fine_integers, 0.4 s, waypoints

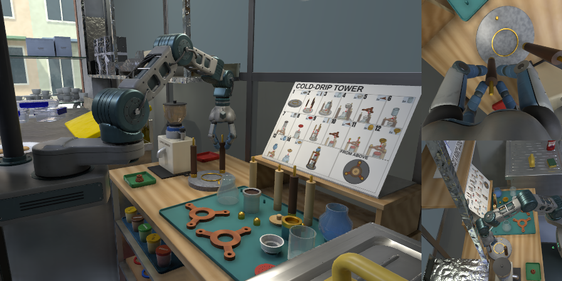R 651 119 904, 0 0 -100, -23 97 0, 33, tips 0 -26 157, 27 0 157, 0 26 157, -26 0 157. Base. Camera 19 -871 1192, 49 84 -23, 86 -50 0
65090,11948,90364,-3700,31185,26,3262,0,-2566,15698,2655,0,15674,0,2596,15711,-2627,0,15705,0,0,0

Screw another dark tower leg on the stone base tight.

65109,12052,90430,-16769,26586,48,1868,0,-1635,15756,2685,0,15711,0,2094,15736,-2112,0,15728,9,0,-2
